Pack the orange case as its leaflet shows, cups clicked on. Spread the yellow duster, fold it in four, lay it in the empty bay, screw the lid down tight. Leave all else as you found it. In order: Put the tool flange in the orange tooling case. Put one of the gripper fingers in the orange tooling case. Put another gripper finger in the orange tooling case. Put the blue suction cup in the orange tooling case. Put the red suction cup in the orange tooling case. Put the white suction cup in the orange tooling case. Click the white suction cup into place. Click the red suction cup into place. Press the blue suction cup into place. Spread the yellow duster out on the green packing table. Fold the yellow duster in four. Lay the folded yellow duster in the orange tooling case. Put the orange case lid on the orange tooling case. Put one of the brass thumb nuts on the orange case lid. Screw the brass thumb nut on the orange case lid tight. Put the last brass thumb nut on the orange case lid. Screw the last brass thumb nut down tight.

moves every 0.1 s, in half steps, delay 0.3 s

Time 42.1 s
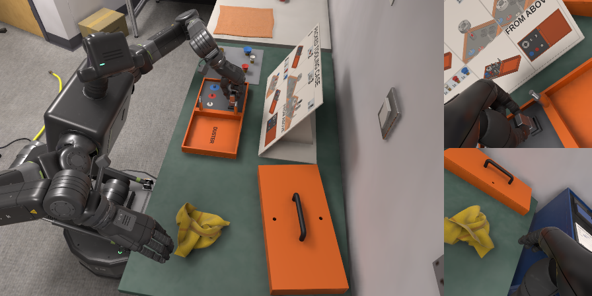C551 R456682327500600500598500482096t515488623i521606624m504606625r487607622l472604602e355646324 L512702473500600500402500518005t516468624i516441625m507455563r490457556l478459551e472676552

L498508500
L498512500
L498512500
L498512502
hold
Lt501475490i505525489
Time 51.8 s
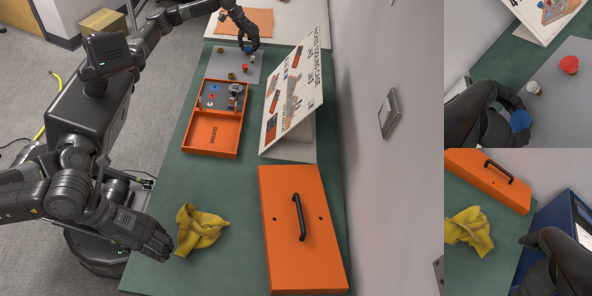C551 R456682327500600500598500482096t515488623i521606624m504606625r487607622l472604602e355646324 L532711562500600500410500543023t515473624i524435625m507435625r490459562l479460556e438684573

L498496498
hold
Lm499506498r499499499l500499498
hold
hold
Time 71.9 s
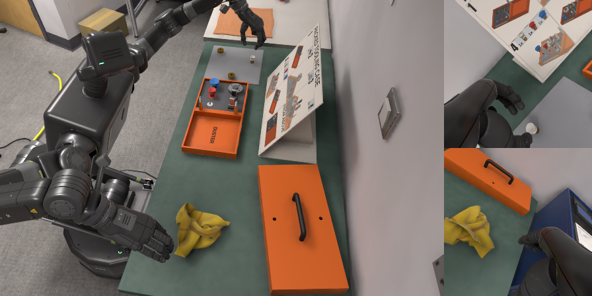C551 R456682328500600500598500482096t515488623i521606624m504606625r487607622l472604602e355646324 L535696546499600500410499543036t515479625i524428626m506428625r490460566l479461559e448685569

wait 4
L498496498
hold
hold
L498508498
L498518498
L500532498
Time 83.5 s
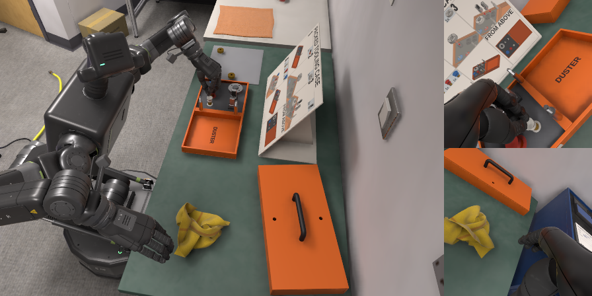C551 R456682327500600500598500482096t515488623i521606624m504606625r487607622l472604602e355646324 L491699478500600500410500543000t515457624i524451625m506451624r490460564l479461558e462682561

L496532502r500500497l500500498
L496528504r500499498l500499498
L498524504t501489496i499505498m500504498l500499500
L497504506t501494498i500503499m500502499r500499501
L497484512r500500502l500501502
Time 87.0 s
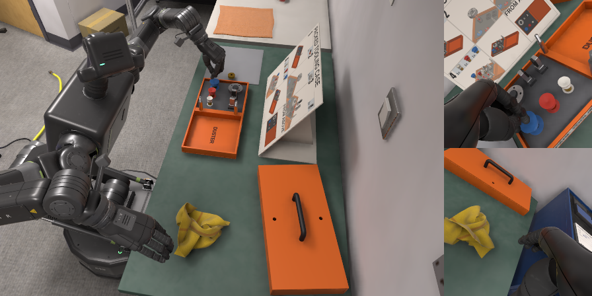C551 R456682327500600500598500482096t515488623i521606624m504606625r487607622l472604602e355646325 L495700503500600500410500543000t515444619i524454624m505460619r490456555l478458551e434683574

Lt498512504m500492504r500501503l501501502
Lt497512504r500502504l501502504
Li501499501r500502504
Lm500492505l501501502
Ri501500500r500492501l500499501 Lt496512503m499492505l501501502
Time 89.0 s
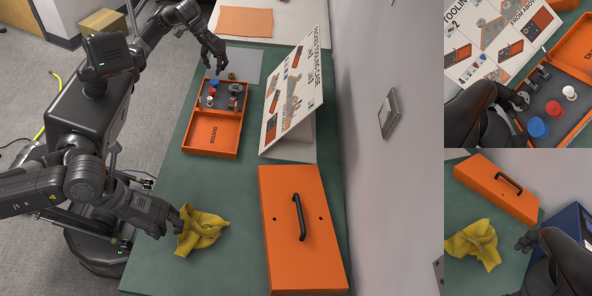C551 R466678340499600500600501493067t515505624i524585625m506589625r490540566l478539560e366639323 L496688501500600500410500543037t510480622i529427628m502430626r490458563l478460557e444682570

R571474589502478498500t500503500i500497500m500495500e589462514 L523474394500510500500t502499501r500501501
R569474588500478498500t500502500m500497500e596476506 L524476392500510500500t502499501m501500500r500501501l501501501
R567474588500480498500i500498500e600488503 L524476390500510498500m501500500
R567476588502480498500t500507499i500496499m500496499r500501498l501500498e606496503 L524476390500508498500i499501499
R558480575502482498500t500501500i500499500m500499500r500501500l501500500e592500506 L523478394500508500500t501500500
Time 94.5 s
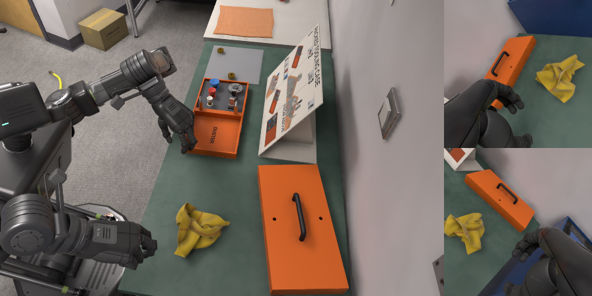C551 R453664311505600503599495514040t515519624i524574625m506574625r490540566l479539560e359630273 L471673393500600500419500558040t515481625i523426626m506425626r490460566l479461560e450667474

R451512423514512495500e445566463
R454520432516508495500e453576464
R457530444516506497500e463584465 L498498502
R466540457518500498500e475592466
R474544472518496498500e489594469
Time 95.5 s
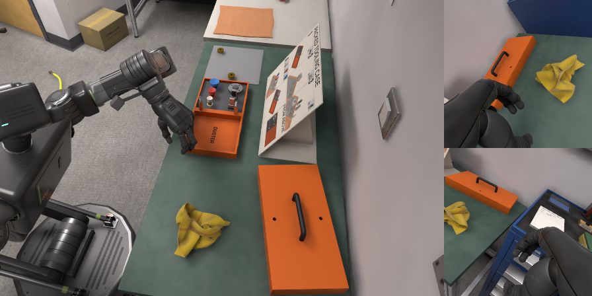C551 R436677284512595530599486504040t515519624i524574625m506574625r490540566l479539560e340673255 L471673393500600500419500558040t515481625i523426626m506425626r490460566l479461560e450667474

R520530574504466498500e587576492
R525518584500464498500e599560497
R522512590494462497500e596538502
R520506596490462495500e600524509
R516498598488462495500e597510515
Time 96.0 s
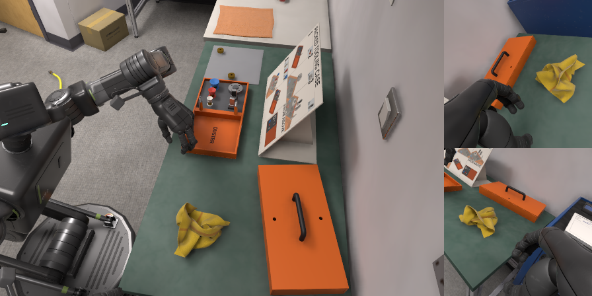C551 R441686300504592538595484528040t515519624i524574625m506574625r490540566l479539560e356690252 L471673393500600500419500558040t515481625i523426626m506425626r490460566l479461560e450667474

R510496595484462495500e593498518
R504494591480464494500e588486522
R500494586480468494500e582480523
R497492578479470492500e574474525
R496494568479474492500e564470526
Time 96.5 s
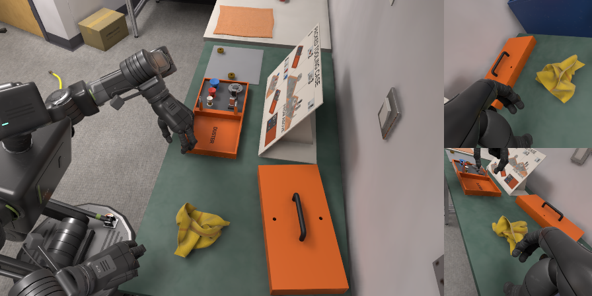C551 R444687320497596529581486556040t515519624i524574625m506574625r490540566l479539560e376693254 L471673393500600500419500558040t515481625i523426626m506425626r490460566l479461560e450666474

R493494560481476492500e556468527
R492494549482480494500e546470524
R492496541484484495500e538472521
R495496532486488497500e530474519
R494498524488492497500e521482514
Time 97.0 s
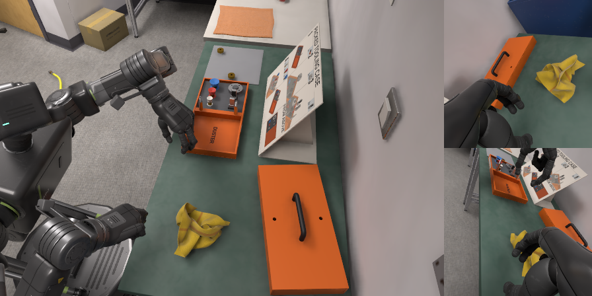C551 R443686338498600509564495577040t515519624i524574625m506574625r490540566l479539560e395684262 L471673393500600500419500558040t515481625i523426626m506425626r490460566l479461560e450666474

R495498516492494497500e513488509
hold
hold
hold
hold
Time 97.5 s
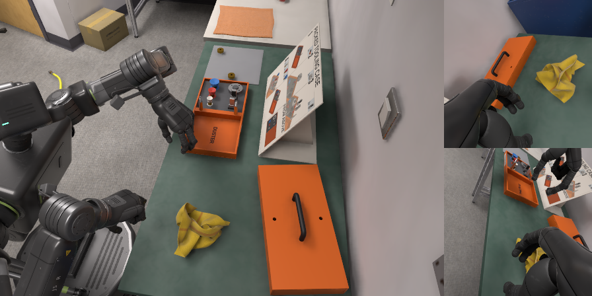C551 R442686343500600500558500581040t515519624i524574625m506574625r490540566l479539560e400680265 L471673393500600500419500558040t515481625i523426626m506425626r490460566l479461560e450667474

hold
R506504501500498498500t500504500i500496500m500495500 L497508492500512500500t500494500i500506500m501506500
R512512499498498496500 L498520482500526500500
R522524498499496494500t500504500i500496500m500495500 L499536470500542500500t500495500i500506500m500506500
R528532496499496494500t500503500i500496500m500495500 L497546462500554500500i500502500
R533534495499494492500t500503500i500496500 L496552457498560500500t500495499i500503499m500503499l500500499
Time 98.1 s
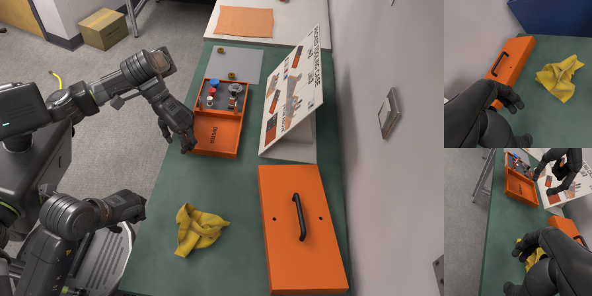C551 R443686343500600500558500582038t515520624i524574625m506573625r490540566l479539560e400680265 L471674393500600500420500560038t515479625i523427626m506426626r490460566l479461560e450667474

R533534495497494492500t500503500i500496500 L496554455498562500500t500498500i500502500m500503500l500499500
R530534497497494490500t500503500 L498552458498560500500t500497499m500502499
R530534499499494490500t500501500i500499500m500499500 L496552455500560500500t501492498i500504499m500504498r500500498l500500498
R530534497499494492500t500505499i500498499m500497499r500500498l500500499 L496552457500560500500t500499500i500501500m500501500r500500501l500501500
R533534495497494492500t499500500i500500501m501500500r500500499l501500500 L496552455498562500500t500502501m500499501r500500501
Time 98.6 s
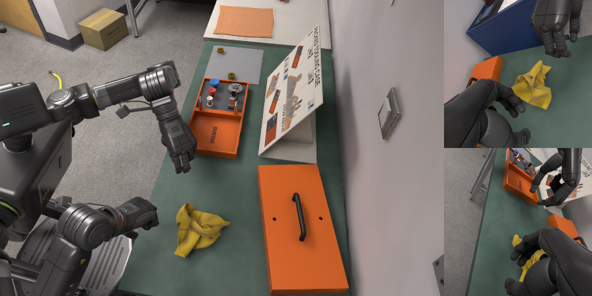C551 R451694341506600499554498584026t515525624i524567625m506565625r490540566l479539560e400685265 L470685383500600500454500589023t515472624i523434625m506434625r490460566l479461559e453678471

R533536495497494492500t500504499i500498500m500498499l500500499 L498552458498562500500e510536453
R530534497499496490500t500499501i500500501m500502501r500500501l500500501 L498550458498558498500
R524526498499496492500t500500501 L497540466500548498500
R516520497499496494500i500501500 L496530474500538500500
R510508499 L497514488500520500500
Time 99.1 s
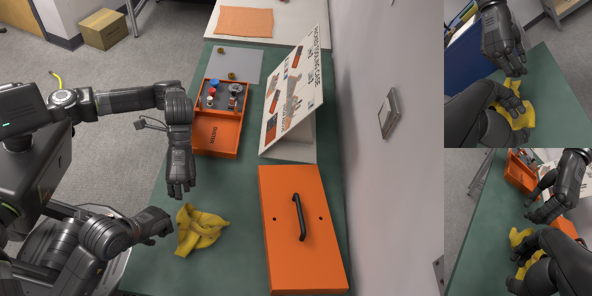C551 R460704340514599497549496587020t515529623i524564625m506563625r490540565l479539559e401692265 L470700371500600500510500599022t515471624i523435625m506435625r490460566l478461559e457690458

L498506498498508500500
hold
R498498504
hold
hold
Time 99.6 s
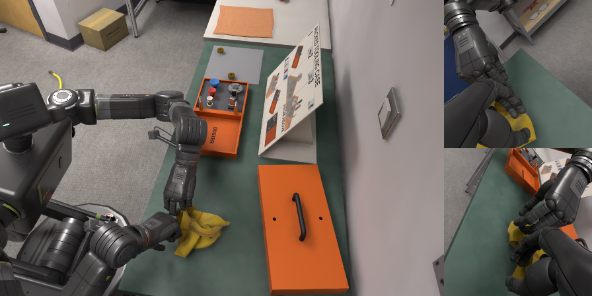C551 R464708339517598497547494588022t515528625i524565625m506565626r490540566l478539560e401693265 L470706366500600500532500595022t515472625i523435625m506435625r490460566l478461560e457693453

hold
L498496504
hold
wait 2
R506508501 L502512500
R516518499 L504526498
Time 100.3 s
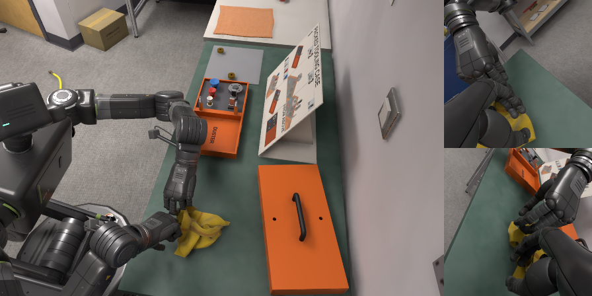C551 R464708340517598497547494588022t515528625i524565625m506565626r490540566l478539560e401694265 L470706366500600499532501595022t515472625i523435625m506435625r490460566l478461560e457693453

R524524498 L506534497
R528520498 L506528497
R526518498 L504524498
R522518500 L502522500
R516516499 L502518500
R510514499 L502516500
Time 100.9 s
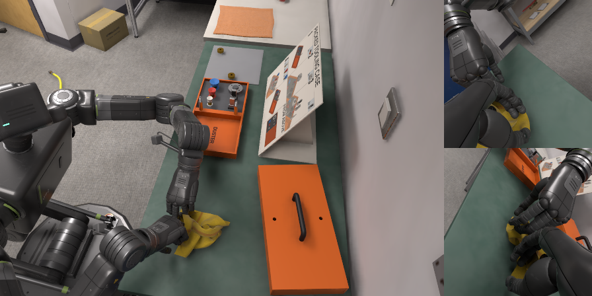C551 R469713339517598497547494588022t515528625i524565625m506565626r490540566l478539560e402696267 L471712365500600499532501595022t515472625i523435625m506435625r490460566l478461560e457697453

R504510500 L500510502
Rm500500499 L502508502
L502508502502500500500
hold
Rt498500500
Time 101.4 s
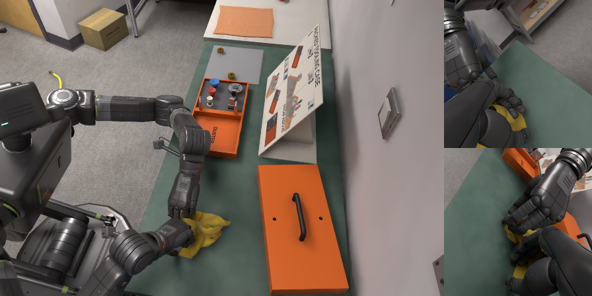C551 R472715339518598497547494588022t516529625i524565625m506565626r490540566l478539560e403697267 L471715365500600499532501595022t515472624i523435625m506435625r490460566l478461560e457698453

R500508500498496496500
R500502500497490490500
R502498500493482483500e493498493 Lm500498502
R502492502490478479500t498499500 Lt499500500
R504490500488476475500
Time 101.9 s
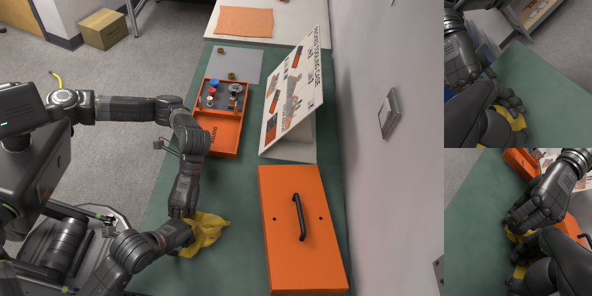C551 R472715339519598496546495589021t516529624i524565625m506565625r490540566l478539560e403697267 L472715365500600499532501595022t515472624i523435625m506435624r490460566l478461560e457698452

R510492501488476475500t500499500
R512502499491482485500 Lm500497502
R512510501498488502500t501500500
R510512501502496518500
R508510499504498528500
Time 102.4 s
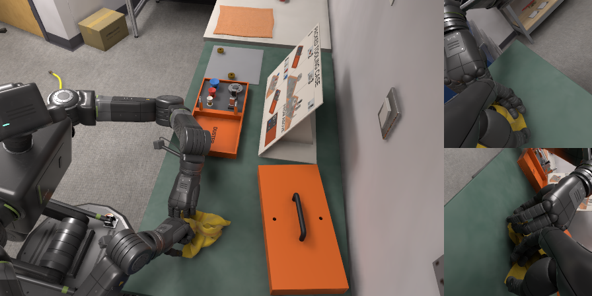C551 R474714338536593493529496595022t514528624i524565625m506565625r490540566l478539560e402697266 L472715365500600499532501595021t516472624i523435625m506436625r490460566l478461560e457698453

R508508499505500535500 Lm500496503
R506508499505500537500i501502501m500500501
R506508499505500537500
R504508500503500532500i501502501m500501501
R502508500502502524500
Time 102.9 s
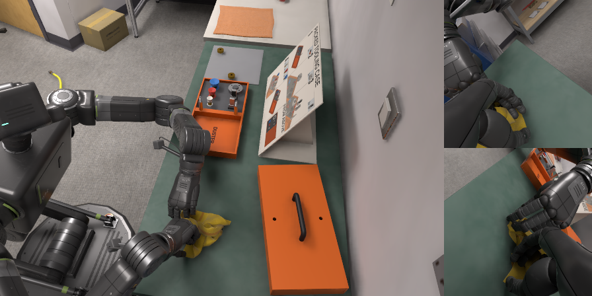C551 R476715338523597497524497597021t515528624i523564625m506565625r490540566l478539560e407697270 L472715365500600499532501595021t515472624i523435625m506435625r490460566l478461560e457698453

Ri500502500 Lm501495502
hold
R496510498498500504500m501503503
Ri499500500 Lm500495503
Ri500499500m501504503
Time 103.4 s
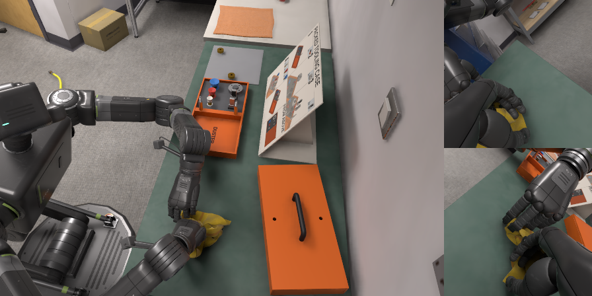C551 R476715339502600501525498597022t515528624i524566626m506564624r490540566l478539560e413696275 L472715365500600499532501595021t515472624i523435625m507435625r490460566l478461560e457698453

Rt500503500i500497500m500501502 Lt500497500i500503500m500500502
Rt500505500i500495500m500497501 Lt500495500i500505500m500504501
Rt500505500i500494500 Lt500495500i500505500m500505500
Rt500505500i500494500m500502501 Lt500495500i500506500m500499500
Rt500504500i500494500 Lt500495500i500506500
Rt500504500i500494500 Lt500495500i500506500
Rt500505500i500493499 Lt500494500i500506500
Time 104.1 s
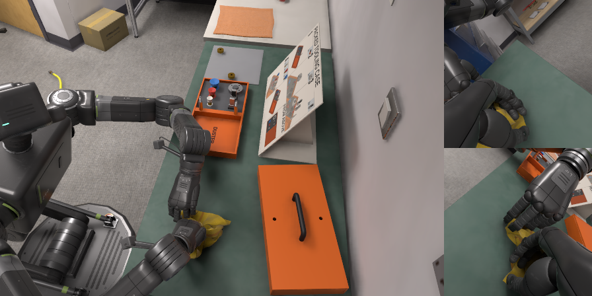C551 R476715339502600501525499597013t515533624i524561626m506560624r490540566l478539560e413696275 L472715365500600499532501595013t515468625i524440626m506439625r490460566l478461560e457698453

Rt500505500i500492499 Lt500493500i500506500
Rt500505500i500493499 Lt500492499i500507499
Rt500505500i499494499 Lt500490499
Rt500506500 Lt500490499
Rt500507499 Lt500490499
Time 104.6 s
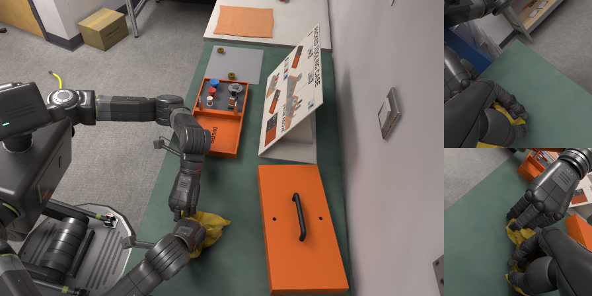C551 R476715339501600501525499597003t515538625i524552626m506561623r490540566l478539560e413696275 L472715365500600500532500595007t515464626i524449626m506436625r490460566l478461560e457698453

Rt500507499i500497499 Lt501490497i499502499m500504500
Rt501507497i499496499m500501501r500500499l501500499 Lt502484495i498505498m500506499r500500498l501499498
Rt502512495i498494497m500498500r500500497l501500497 Lt503480493i498507497m499508498r500500497
Rt502516493i497492496m500496499 Lt503480493i498507497m499507498l501499497
R498508500i497492497m500496500r500500497l501500497 Lr500500497
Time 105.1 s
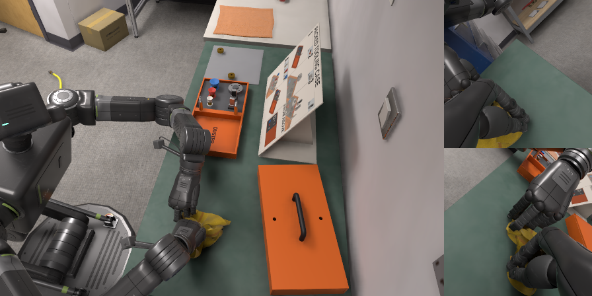C551 R476715338501600501525499597000t514542625i524549625m506562623r490540566l478539560e413696275 L472715365500600500532500595000t514460626i524453625m507436625r490460566l478461560e457698453

Rr500500497l501500497 Li497505498r500500497l501500498
Rr500500497 Lr500500497l500500498
Rr500500497l500500498 Lr500500497l500500498
Rr500500497l500500498 Ll500500498
Rl500500498 Lr500499497l500499498
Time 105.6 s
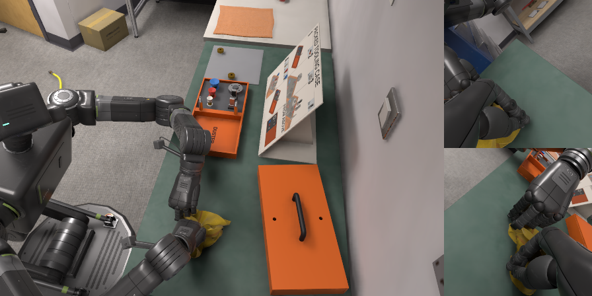C551 R476715339501600501525499597000t513546623i524547625m506560623r490540562l479539556e413696275 L472715365500600500532500595000t512453624i523454624m506444623r490460561l479460556e457698453

R498502498r500501498l500501498 L498500500500498500500l500499498
R498494498 L498490500500494500500r500499498l500499498
R498478498l500501499 L500476500500492500500r500499498
R498462500r499501499l500501499 L500460500500488500500l500499499e502472502
R498456500 L498456502500488500500r499499499
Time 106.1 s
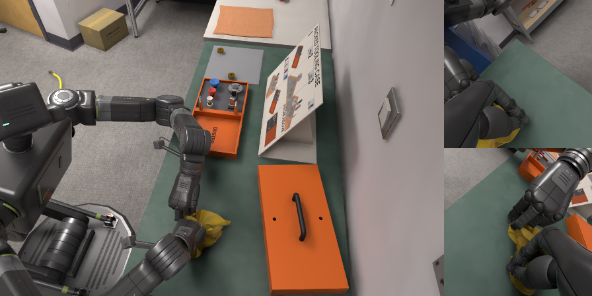C551 R476715339501600501525499597000t513546623i524547625m506560623r490540558l479540553e413696275 L472715365500600500532500595000t512452624i523454624m506444623r490459558l479459553e457698453

R498462502r500501499l500501499 L496462502500490500500r499499499
R498474502r500502499 L498476502500492500500
Lr500499500
Lt503498499i500499500m501499501r500500501l501500501
R498500502 Lr500501503l501501502
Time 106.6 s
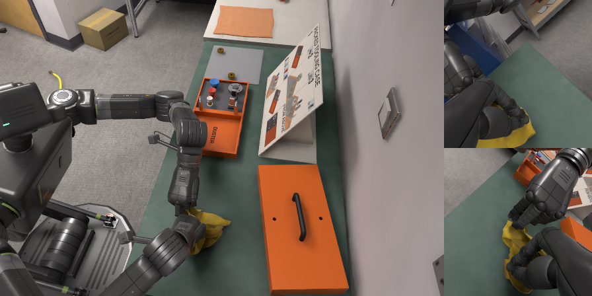C551 R476707338500600500525500597000t513547623i524547625m506560624r490541557l478541551e414691276 L472707365500600500523500597000t512452624i523454624m506443624r490458556l478458551e457692453

Lt503500499i500499500m500498500r500501503l501501503
Lm500499500r500500501l500501501
Li501498501r500500501l500500501
L498500502t503498499l500500501
R498502502t504511496
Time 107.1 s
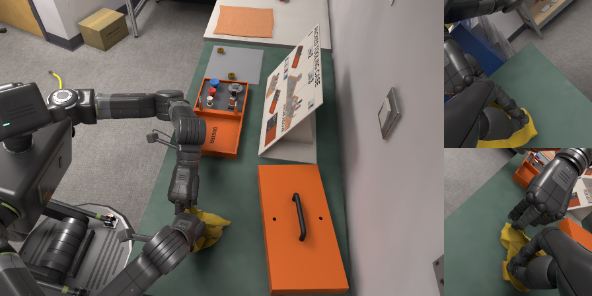C551 R476706338500600500525500597000t513547623i524547625m506560624r490543556l478542551e415691276 L472706365500600500521500598000t512455624i523454624m506441624r490458559l479459553e457692453

Lr500500501
hold
R500498502
hold
Ll501501500
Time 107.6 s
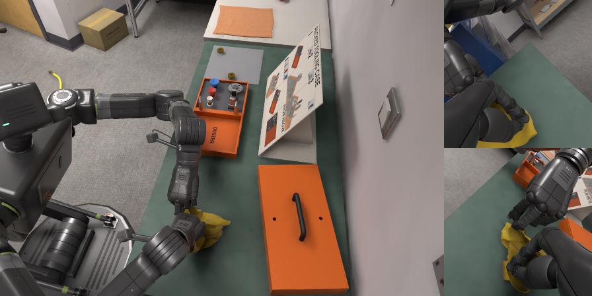C551 R476707338500600500525500597000t513547623i524547625m506561624r490543556l478542551e414691276 L472706365500600500521500598000t512454623i524452625m506441625r490458560l478459554e457692453

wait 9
Li501499500
hold
hold
hold
hold
hold
hold
hold
hold
Li501497501
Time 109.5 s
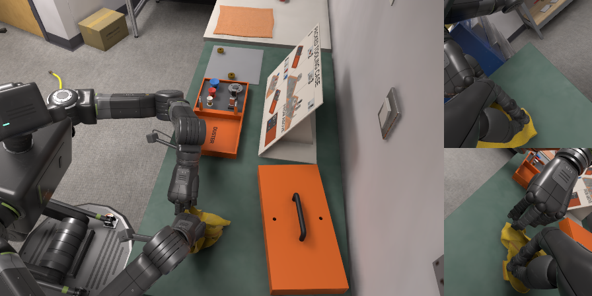C551 R476707338500600500525500597000t513547623i524547625m506561624r490543556l478542551e415691276 L472706365500600500521500598000t512454623i524454624m506441624r490458560l479460554e457692453

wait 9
L500500500500494500500t502499500
L500500500500488500500t502503500i501494501m500498500r500501501l500500501
L502500498500480500500t502512502i502487502m500495501r500500502l500501502
L504500498500474500500t502519501i502481502m500493501r500500502l501502503
L504500498500468500500i501482501r500500502l501501503
L504502498500468500500r500500502
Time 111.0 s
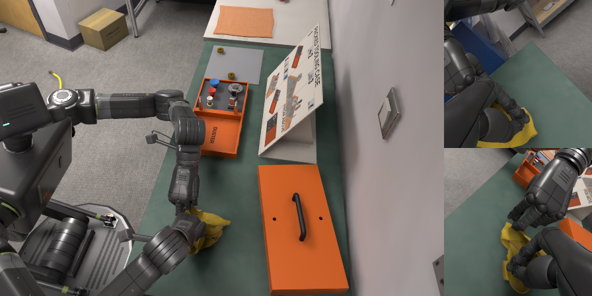C551 R476707338500600500525500597000t513547623i524547625m506561624r490543556l478542551e415691276 L472707365500600500516500599000t512455623i524452625m506440625r490459561l479460555e457692454

L504502498500468500500i499495499r500500502
L506502497498470500500r500500502l500500501
L506502497500470498500t501501500
L504508496500472498500t501500501r500501501l500499501
L504518496500478500500r500501501
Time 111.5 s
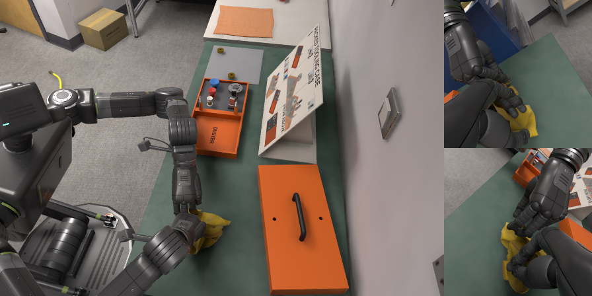C551 R476707338500600500525500597000t513547623i524547625m506561624r490543556l478542551e415691276 L474708364500600500490500599025t514473624i524433626m506434626r490459564l479462558e457692457

L504528498500484500500
L502532500500490500500e497512506
L500528500
L498518500
L498514502
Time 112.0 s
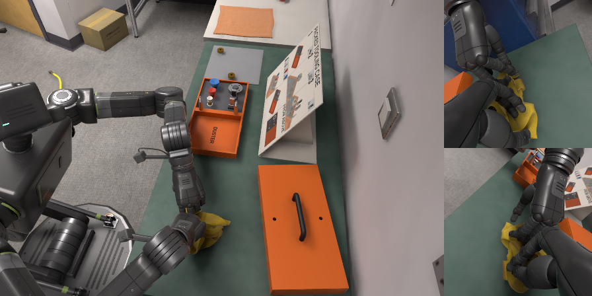C551 R476707338500600500525500597000t513547623i524547625m506561624r490543556l478542551e415691276 L475712363500600500471500596025t515473625i524433626m506433626r490460566l479461560e457694457

L500514502i499500499m500499500
hold
Lm500498501
Lt500500499
Li500499501m500497502
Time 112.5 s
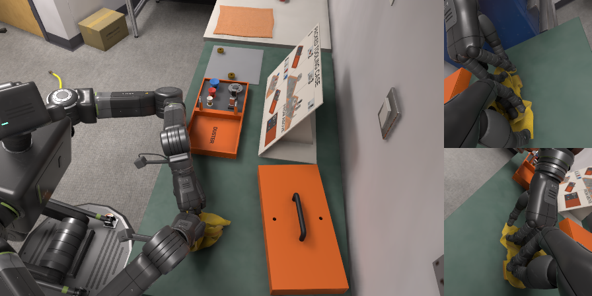C551 R476707338500600500525500597000t513547623i524547625m506561624r490543556l478542551e415691276 L475715362501600499470501595024t515473625i524434625m506435624r490460566l479461560e456695458

hold
Li500497501
Lt501495499i500499500m500500501r500500499l500500499
Lt501491498i500502499m500502499r500500497l500500497
Ll501500497
L498510504r500500497
Lt500498500r500500497l501499498
Lt500500501i500500501m500500501l500500498
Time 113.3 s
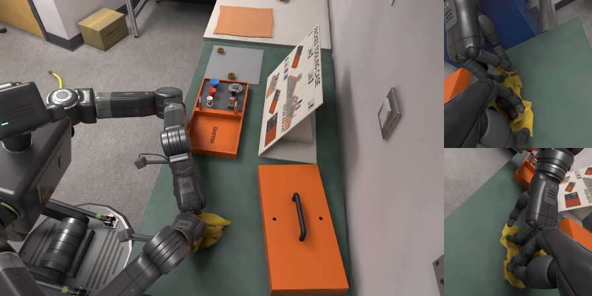C551 R476707338500600500525500597000t513548623i524547625m506561624r490543556l478542551e415691276 L476715362501600499470502595018t516468623i524435624m506436624r490460564l479461558e456695458

Lr500500497l500500498
Lr500499498l500500498
Lt500495499i499503500m500503500l500499498
Lt501491497i499505499m500505499r500499498
Li499506499m500505499l500499498
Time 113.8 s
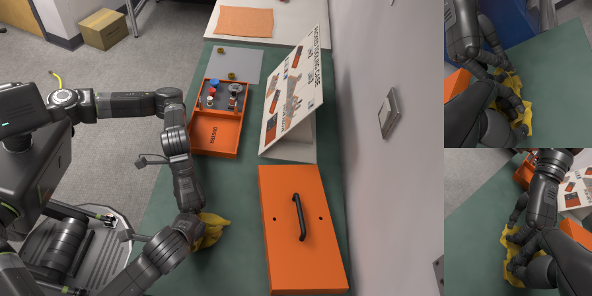C551 R476707338500600500525500597000t513548623i524547625m506561624r490543556l478542551e415691276 L475715362501600499470502595015t516466623i524435625m506437624r490460560l479460554e456695458

Lt501494498m500504499r499499498
Lm500502500l500499499
Lt500498500i500502500l500499499
Li500502500m500501500r500499499
Lt500498500m500502500
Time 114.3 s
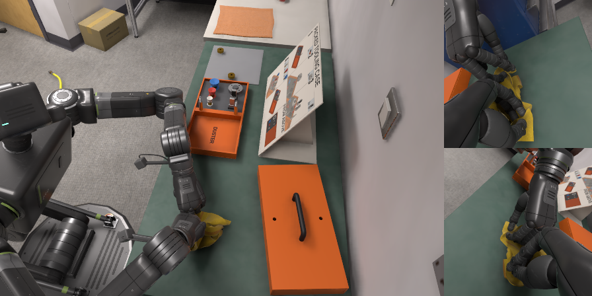C551 R476707338500600500525500597000t513548623i524547625m506561624r490543556l478542551e415691276 L476715362500600499470501595001t517457620i523440624m506442622r490459557l478459552e456695458

L498502504502502500500t500497500i500503500r500499499
L498492504502504500500t500497499m500503500
L498478504502506500500t500496499
L498460502500508500500i500504499m500504499
L498454502500508500500
L498460502500508500500t500495498
L498476502i499504499
